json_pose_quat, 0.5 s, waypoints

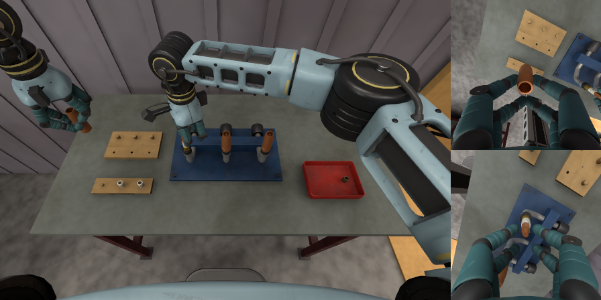R 465 93 182, 0 0 -100, 88 47 0, 19, tips 19 -18 131, 19 17 131, -19 17 131, -19 -18 131. L 439 337 263, 0 0 -100, 39 -92 0, 16, tips 19 15 130, 19 -17 130, -19 -4 127, -19 5 127. Base. Head 0 57. Camera 125 3 631, 55 0 -84, 0 -100 0
{"right": {"position": [0.465, 0.093, 0.182], "rotation": [0.001, -0.517, -0.856, 0.001], "gripper": 0.019, "thumb": [0.019, -0.018, 0.131], "index": [0.019, 0.017, 0.131], "middle": [-0.019, 0.017, 0.131], "ring": [-0.019, -0.018, 0.131]}, "left": {"position": [0.439, 0.337, 0.263], "rotation": [0.001, 0.980, 0.198, -0.001], "gripper": 0.016, "thumb": [0.019, 0.015, 0.130], "index": [0.019, -0.017, 0.130], "middle": [-0.019, -0.004, 0.127], "ring": [-0.019, 0.005, 0.127]}, "base": [0.000, 0.000, 0.000], "head": [0.003, 0.990]}

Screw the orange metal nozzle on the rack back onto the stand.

{"right": {"position": [0.466, 0.094, 0.182], "rotation": [0.000, -0.479, -0.878, 0.001], "gripper": 0.013, "thumb": [0.019, -0.012, 0.131], "index": [0.019, 0.013, 0.132], "middle": [-0.019, 0.012, 0.131], "ring": [-0.019, -0.013, 0.131]}, "left": {"position": [0.439, 0.337, 0.264], "rotation": [0.002, 0.981, 0.196, 0.000], "gripper": 0.001, "thumb": [0.019, -0.013, 0.115], "index": [0.019, 0.028, 0.094], "middle": [-0.019, 0.026, 0.102], "ring": [-0.019, -0.025, 0.103]}, "base": [0.001, 0.000, 0.000], "head": [0.016, 0.987]}
